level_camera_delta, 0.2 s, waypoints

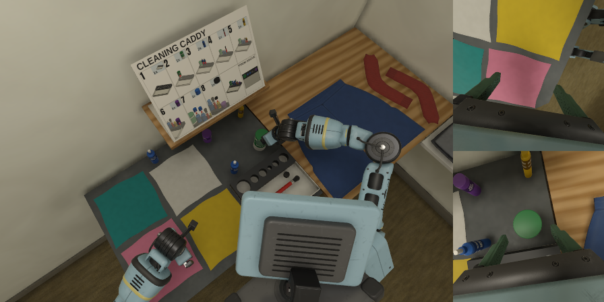R 183 1071 541, -26 91 34, 80 0 60, 88. L -159 1027 67, 0 100 0, 60 0 -80, 110. Base. Camera 1210, 0 92 40, 100 0 0

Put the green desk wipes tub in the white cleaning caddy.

R488539516500500500494 L500500500500500500500 B500499500
